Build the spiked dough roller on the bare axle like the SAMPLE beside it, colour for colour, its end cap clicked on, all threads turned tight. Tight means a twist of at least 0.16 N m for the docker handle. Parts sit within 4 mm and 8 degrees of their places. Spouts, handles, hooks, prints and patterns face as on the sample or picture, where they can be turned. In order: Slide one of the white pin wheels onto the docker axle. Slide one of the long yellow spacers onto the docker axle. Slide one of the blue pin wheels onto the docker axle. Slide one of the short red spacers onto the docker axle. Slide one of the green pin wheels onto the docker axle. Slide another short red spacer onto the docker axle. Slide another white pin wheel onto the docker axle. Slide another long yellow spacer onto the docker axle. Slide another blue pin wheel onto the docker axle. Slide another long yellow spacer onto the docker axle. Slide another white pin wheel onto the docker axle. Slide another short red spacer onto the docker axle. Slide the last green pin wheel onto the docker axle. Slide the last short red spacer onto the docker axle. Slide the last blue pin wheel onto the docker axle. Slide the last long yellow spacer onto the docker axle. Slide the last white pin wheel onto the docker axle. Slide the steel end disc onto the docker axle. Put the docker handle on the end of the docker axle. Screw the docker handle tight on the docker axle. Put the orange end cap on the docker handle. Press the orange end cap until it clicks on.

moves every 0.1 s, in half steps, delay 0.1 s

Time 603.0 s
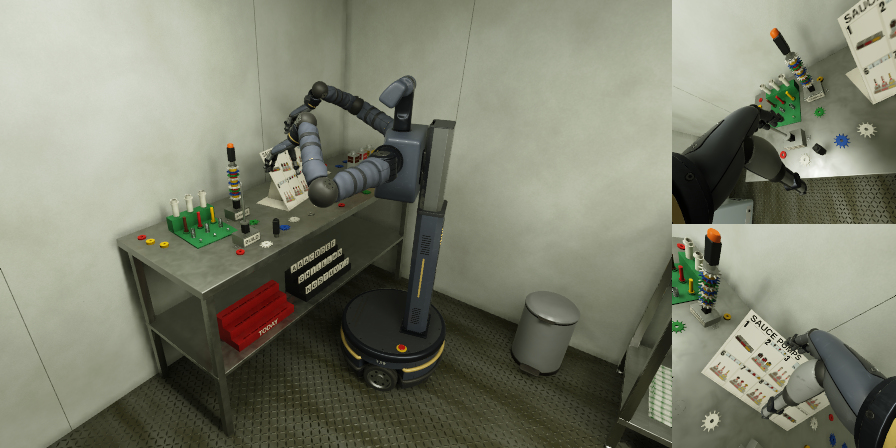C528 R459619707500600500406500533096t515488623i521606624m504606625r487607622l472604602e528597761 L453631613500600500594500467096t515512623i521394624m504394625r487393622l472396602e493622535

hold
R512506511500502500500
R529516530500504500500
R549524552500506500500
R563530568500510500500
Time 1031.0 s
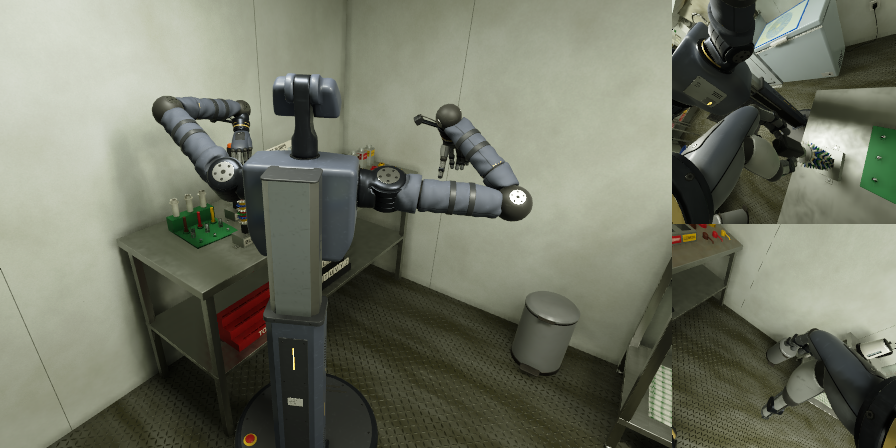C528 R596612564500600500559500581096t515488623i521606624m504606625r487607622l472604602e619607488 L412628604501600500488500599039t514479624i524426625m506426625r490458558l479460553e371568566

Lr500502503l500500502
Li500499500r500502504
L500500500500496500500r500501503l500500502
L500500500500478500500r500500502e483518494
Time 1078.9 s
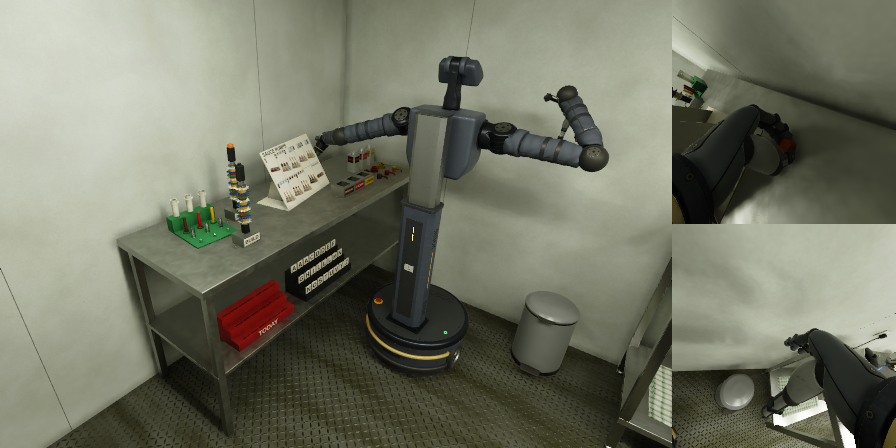C528 R752612666500600500593500538096t515488623i521606624m504606625r487607622l472604602e731607589 L464702810500600500592500538016t515467624i525436625m505436624r491460560l479460554e510632744

L514440510500530500500t502472488i497515495m499515494l500499498
L523428516500544500500t502474489i497514495m499514494r499499498
L529424516500552500500t502475490i497513495m500513494l500499499
L531422516500556500500t502476491i497513496r499499499e486492451
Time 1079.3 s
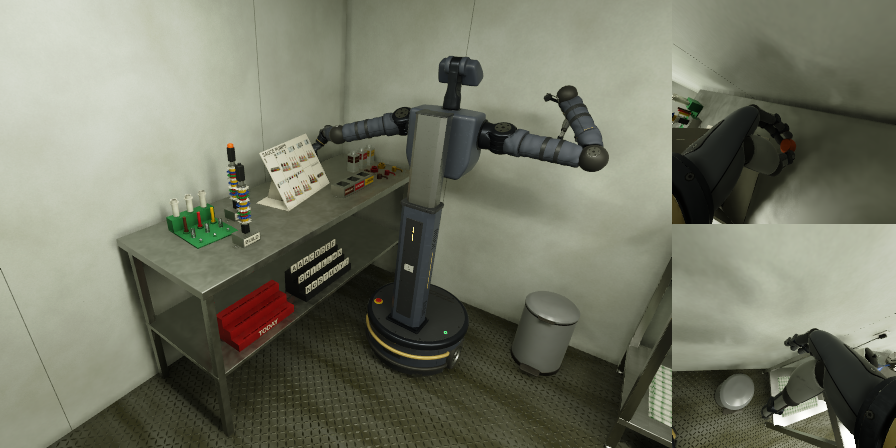C528 R752612666500600500593500538096t515488623i521606624m504606625r487607622l472604602e731607589 L467690812500600500599500517017t515467624i525436625m506435625r490459557l479459552e506628737

L531422514500556500500t502477491i497512496m500513495r500498499e489494456
L530424512500554500500t502476491m500512495
L529424507500554500500
L530422505500554498500t502474489i498514495m500513494
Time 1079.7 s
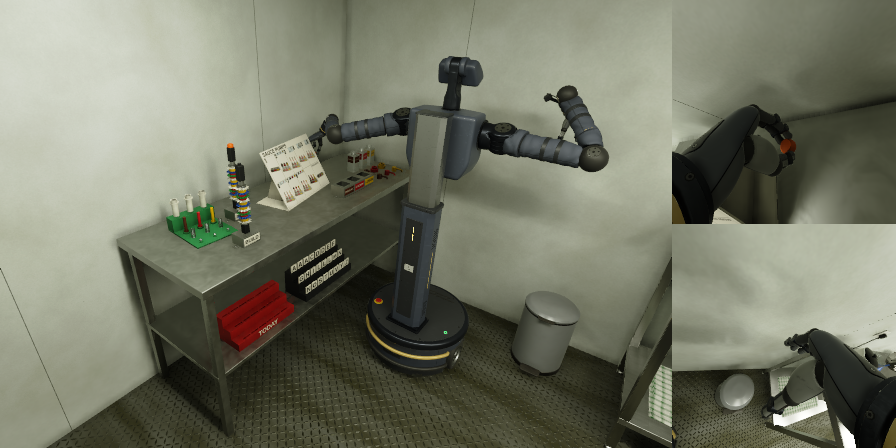C528 R752612666500600500593500538096t515488623i521606624m504606625r487607622l472604602e731607589 L474672815500600500597500475017t515468624i524436625m506436625r490457556l478458551e503625727

L530422504500554498500t503473489
L527422499500556500500m499514494
L526422494500556500500t503472488i497514495e498494477
L523420491500554498500e499496481
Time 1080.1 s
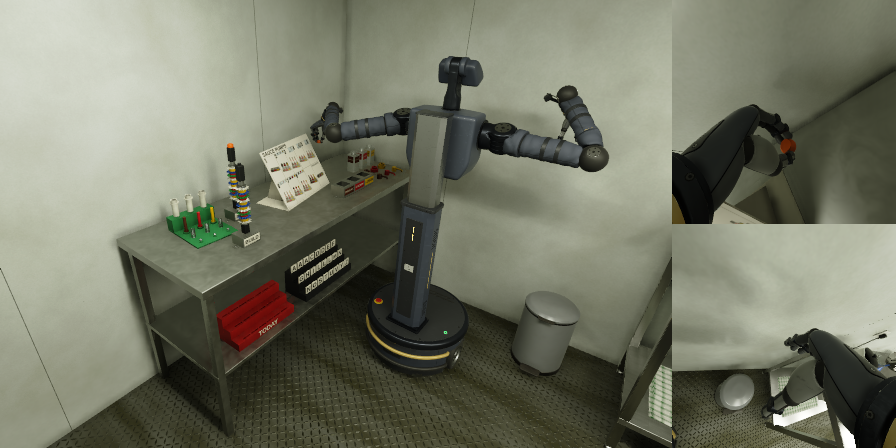C528 R752612666500600500593500538096t515488623i521606624m504606625r487607622l472604602e731607589 L480655815500600500578500437017t515468624i525436625m506436625r490457556l478458551e502621720

L520420486500554500500e498490485
L517422482500556500500e498490493
L515420481500556500500t503471488i497515495m500515493e498490500
L509420480500554500500e498484510
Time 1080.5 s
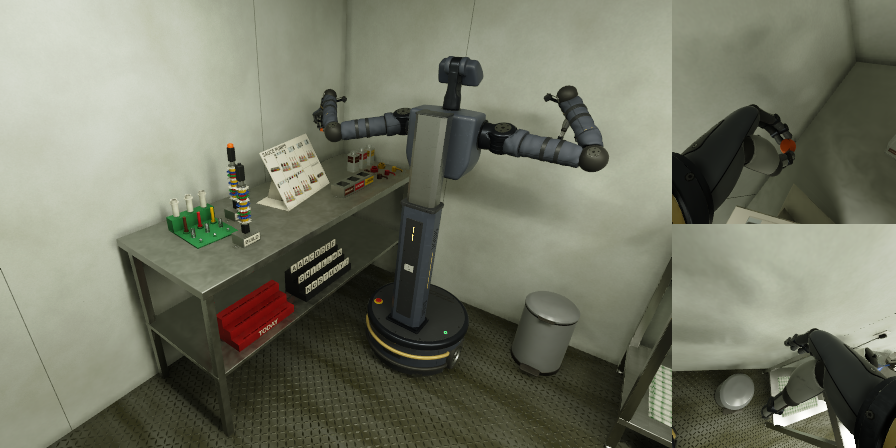C528 R752612666500600500593500538096t515488623i521606624m504606625r487607622l472604602e731607589 L485637812500600500545500411017t515468624i524436625m505436625r490457556l478458551e501620717

L504420483498554500500e498480522
L499418487498556500500
L494418499500556500500
L491422510500552500500
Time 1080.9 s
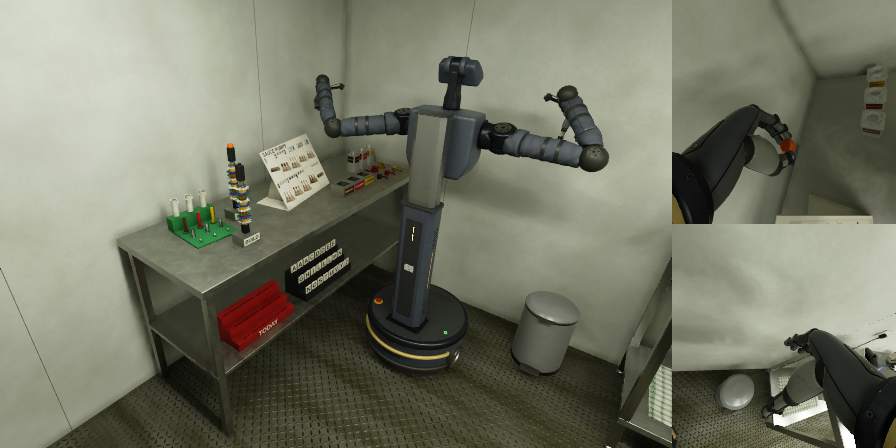C528 R752612666500600500593500538096t515488623i521606624m504606625r487607622l472604602e731607589 L486618809500600500504500400017t515468624i523436625m505436625r490457556l478458551e501615721

L492440516500542500500
L495460519500532502500t502472489
L497480512500518502500
L499494504
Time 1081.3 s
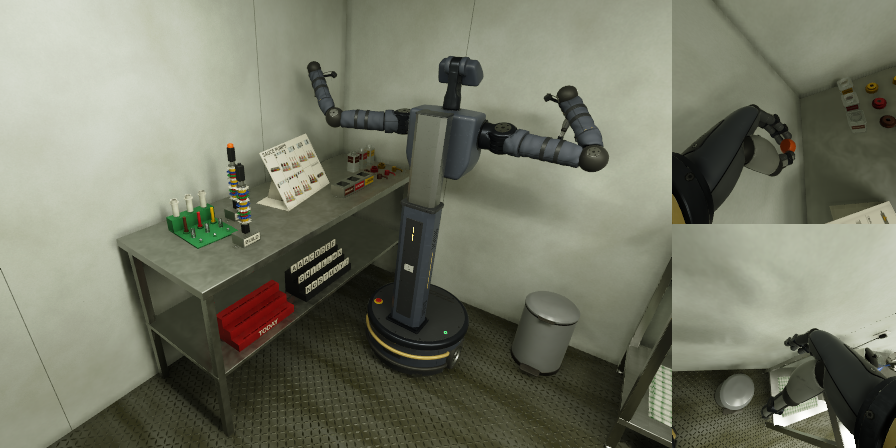C528 R752612666500600500593500538096t515488623i521606624m504606625r487607622l472604602e731607589 L485605812500600500471500404017t515468624i523436625m505436625r490457556l478458551e502605735

hold
hold
Lt503473489i499514495m500514494 B499500500
L500500500 B491500498
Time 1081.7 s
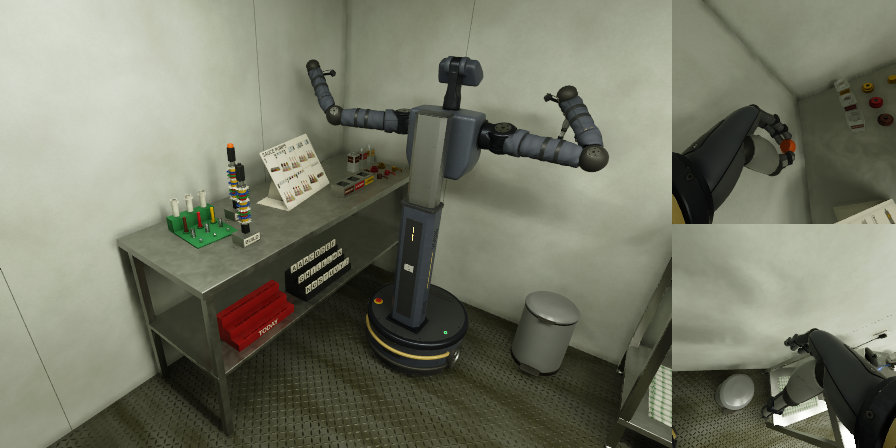C528 R752612666500600500593500538096t515488623i521606624m504606625r487607622l472604602e731607589 L485604812500600500469500405017t514468624i523436625m505436625r490457556l478458551e503604736

B476500493
B462500489
B452501486
B450501485
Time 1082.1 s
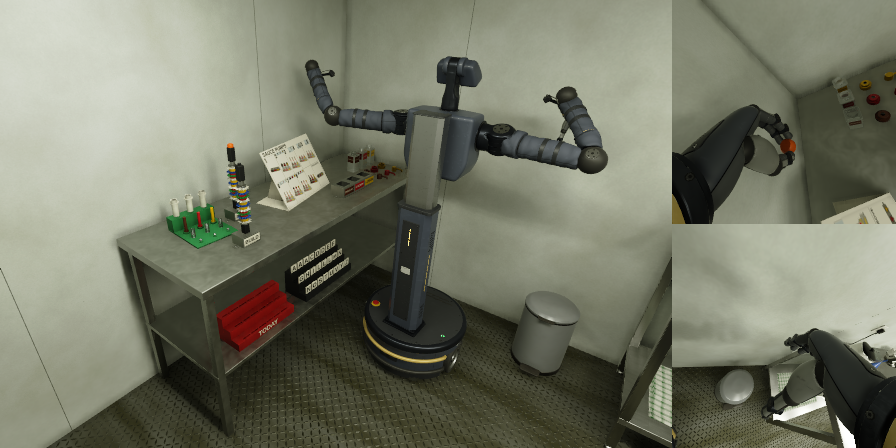C528 R747612658499600499593501536096t515488623i521606624m504606625r487607622l472604602e724607580 L482604808500600500468499405017t514468624i524436625m505436625r490457556l478458551e498604730

B454501487
B464500491
Lt503474489m501513494 B479500495
B494500499
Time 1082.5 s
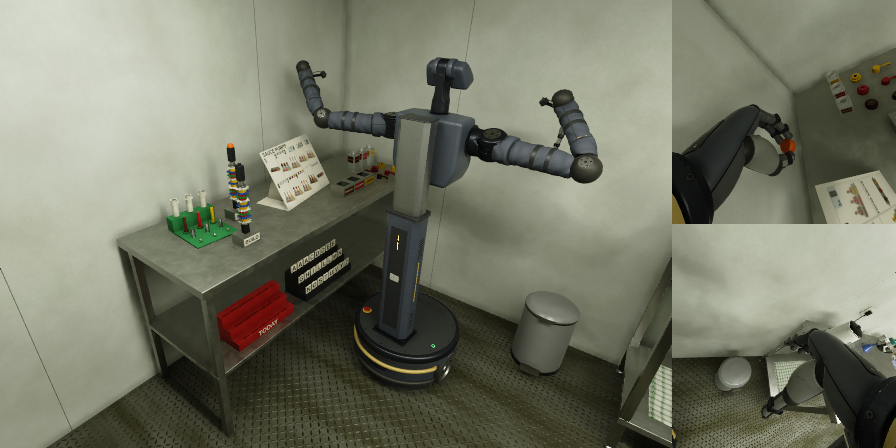C528 R732611635500600500595500533096t515488623i521606624m504606625r487607622l472604602e708607560 L474604796500600500464500407017t514468624i524436625m505436625r490457556l478458551e488604719

B501500507
Lt503473489 B501500516
B500500526
R495498497 L491500494 B500500535
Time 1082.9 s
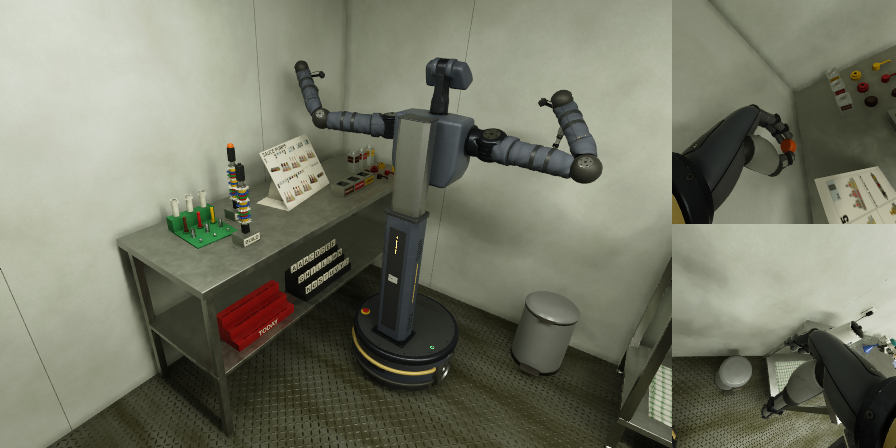C528 R733612638500600500594500534096t515488623i521606624m504606625r487607622l472604602e708607561 L471604794500600500466500406017t514468624i524436625m507436625r490457556l478458551e486604716

B500500543
L498500500 B500500550
B500500556
R501500502 B500500562
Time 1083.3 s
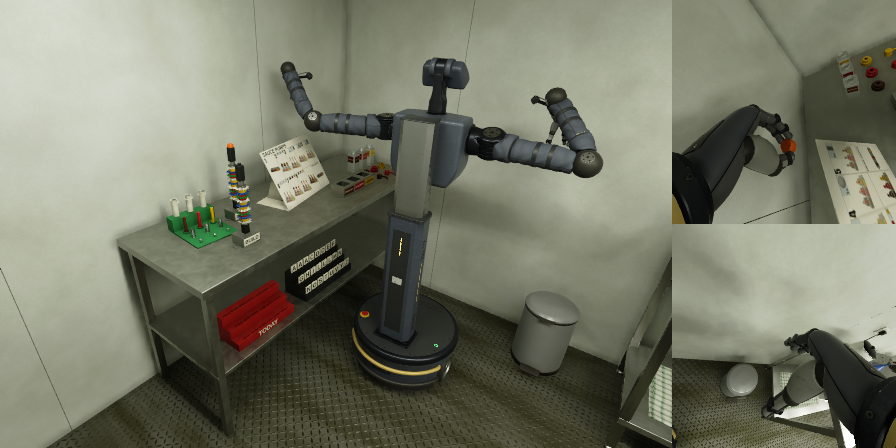C528 R731612654500600500589500546096t515488623i521606624m504606625r487607622l472604602e718607576 L452604775500600500478500402017t514468624i524436625m507435625r490457556l478458551e477604702

L499500496 B500500568
B500500572
B500500575
Lt504473489i497514495 B500500578
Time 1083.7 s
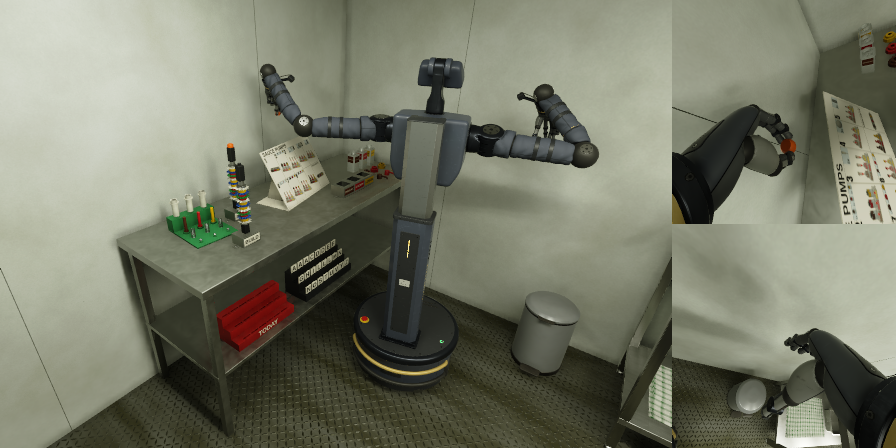C528 R726612682500600500577500563096t515488623i521606624m504606625r487607622l472604602e729607602 L428604743500600500498500400017t514468624i524436625m507436625r490457556l478458551e468604675

B500500580
R500500500 B500500580
B500500579
B500500577
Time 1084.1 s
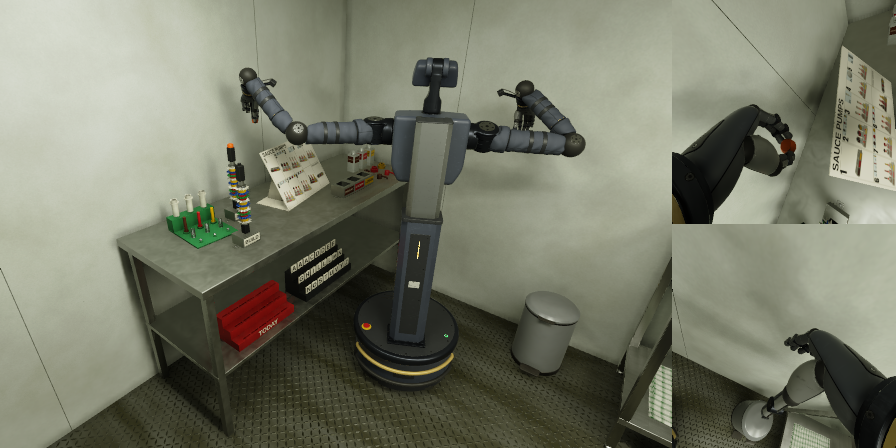C528 R713612713500600500560500580096t515488623i521606624m504606625r487607622l472604602e735607636 L409604699500600500523500403017t515468624i524436625m507436625r490457556l478458551e463604643

B500500575
B500500571
Lt505472489 B500500567
B500500561
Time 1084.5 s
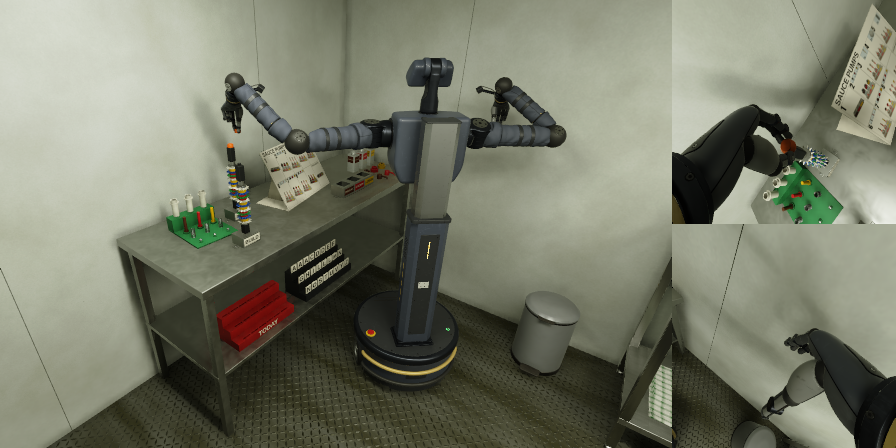C528 R693612738500600500540500592096t515488623i521606624m504606625r487607622l472604602e733607668 L401604654500600500545500411017t515468624i524436625m507436625r490457556l478458551e467604612

B500500555
L500500502 B500500548
B500500540
R502500499 B500500532
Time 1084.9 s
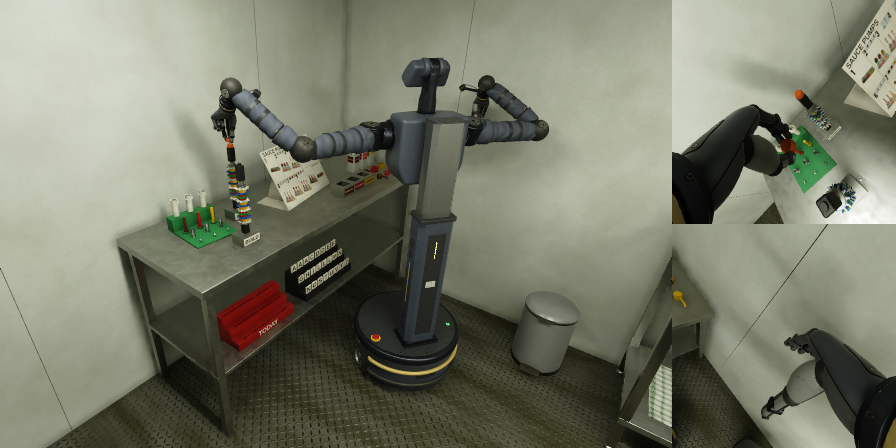C528 R675612753500600500523500597096t515488623i521606624m504606625r487607622l472604602e726607692 L402604619500600500560500420017t516468624i524436625m507436624r490457556l478458551e474604590

B500500524
L501498502 B500500515
R502500500 L501498504 B500500506
R502500500 L499500504
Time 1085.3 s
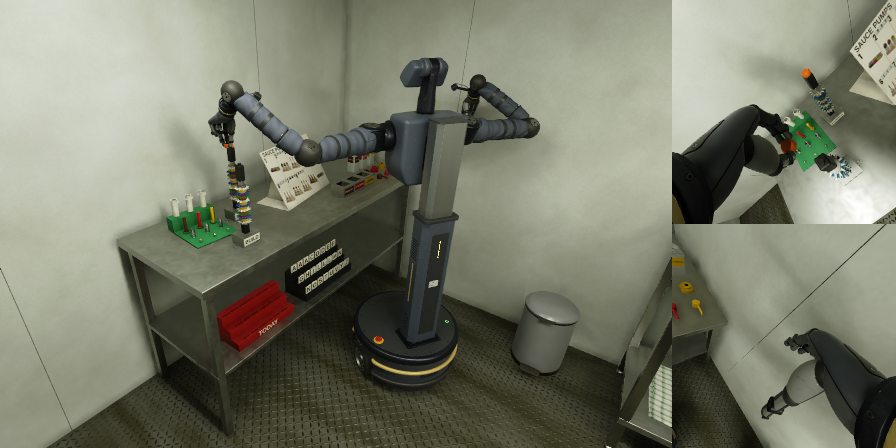C528 R667612759500600500515500599096t515488623i521606624m504606625r487607622l472604602e722607701 L404604605500600500566500425017t516468624i524436625m507436624r490457556l478458551e479604581

hold
hold
hold
L505524489500504500500
